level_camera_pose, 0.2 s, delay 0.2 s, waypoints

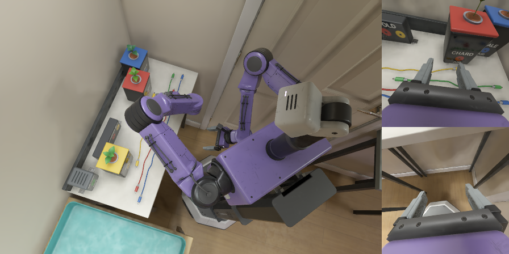R 184 1149 340, -66 74 14, 21 1 98, 94. L -79 1024 480, -78 55 29, 34 0 94, 58. Base. Camera 1967, 8 94 33, 100 -8 0
R546787335434574514521501598094 L480756370422555529534500594058 B500500500

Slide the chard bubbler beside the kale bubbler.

L481762384430569520527500596058 B500500499
